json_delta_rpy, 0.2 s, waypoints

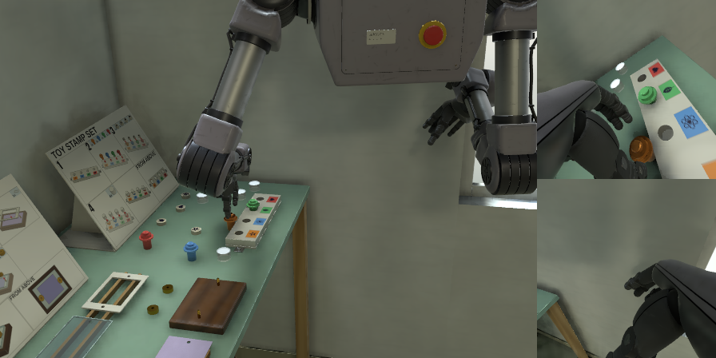R 361 -178 232, 10 57 -82, 98 -19 -1, 96, tips 15 -12 123, 26 105 124, 5 106 125, -16 106 122, -40 102 103. L 307 359 65, 2 -1 -100, -100 9 -2, 54, tips 15 -13 124, 24 -81 125, 5 -81 125, -11 -40 66, -27 -38 60. Base. Camera -1129 215 759, 92 2 -39, 1 -100 -4

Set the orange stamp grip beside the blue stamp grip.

{"left": {"position": {"x": 0.1, "y": -1.0, "z": -18.0}, "grip": 0.45, "thumb": {"thumb_x": 0.0, "thumb_y": -7.0, "thumb_z": 0.0}, "index": {"index_x": 0.0, "index_y": 5.0, "index_z": 0.0}, "middle": {"middle_x": 0.0, "middle_y": 5.0, "middle_z": 0.0}, "ring": {"ring_x": -0.2, "ring_y": 0.0, "ring_z": 0.1}, "little": {"little_x": -0.3, "little_y": 0.0, "little_z": -0.6}}}
